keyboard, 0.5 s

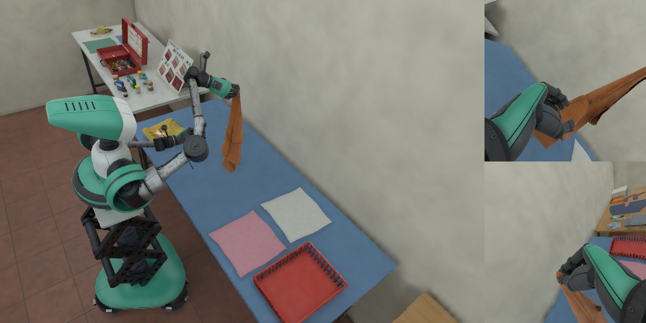R 26 765 1264, 56 50 66, 76 0 -65, 0, tips 14 38 125, 22 50 125, 5 48 126, -12 47 121, -27 49 110. L -135 1070 1261, 98 3 -17, -17 0 -99, 30, tips 15 -24 124, 21 -69 126, 4 -69 125, -13 -71 122, -27 -73 109. Base. Camera 1395, 5 70 71, 100 -7 0

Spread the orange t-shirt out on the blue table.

L> d29 r4 s31 q15 l1
